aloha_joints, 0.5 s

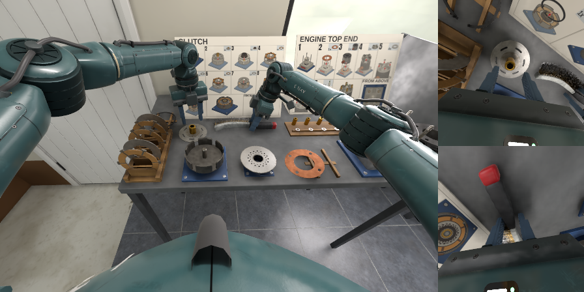R joints 77 17 -72 42 -94 84 -61, 631 -149 15, 1 27 -96, -99 12 3, 31. L joints 100 5 -116 47 115 -80 56, 604 78 71, -1 0 -100, 33 -94 0, 50. Torso joints 325. Base. Camera 109 -2 434, 70 -2 -72, -3 -100 0
[1.745, 0.093, -2.023, 0.812, 2.008, -1.392, 0.977, 0.46, 1.350, 0.299, -1.254, 0.728, -1.649, 1.466, -1.060, 0.29, 0.325, 0.000, 0.000, 0.000]

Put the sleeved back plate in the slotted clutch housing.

[1.675, 0.090, -2.024, 0.781, 1.973, -1.348, 0.959, 0.46, 1.348, 0.296, -1.254, 0.719, -1.649, 1.464, -1.064, 0.29, 0.325, 0.000, 0.000, 0.000]
